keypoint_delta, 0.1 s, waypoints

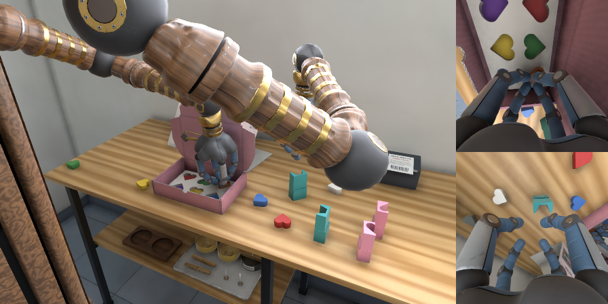R 212 480 903, 0 100 0, -87 0 48, 55, tips 0 -38 179, 37 0 179, 0 37 179, -37 0 179. L -50 576 899, 7 99 12, -32 -9 94, 14, tips 0 17 179, 17 0 179, 0 -17 179, -17 0 179. Base. Camera 1425, -2 47 88, 100 4 0

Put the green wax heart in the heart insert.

R499500500505501499497501503t500501498i500500500m500500500r500500500 L499490498503500500501500508t500499500i500500500m500500499r501500500 B500500500
